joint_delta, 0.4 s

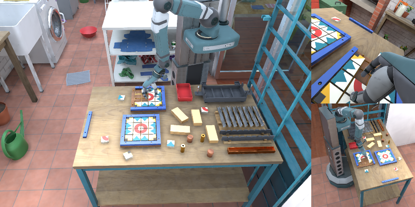R joints 79 59 129 -42 29, 166 -393 58, 29 5 -96, -21 -97 -12, 28, tips 15 17 124, 15 76 125, 7 44 64. Torso joints 818. Base. Camera 1234 -684 1067, -69 21 -70, 29 96 0

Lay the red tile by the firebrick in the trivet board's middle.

R480336532603243510t500493500i501508500m500499510 B500500500
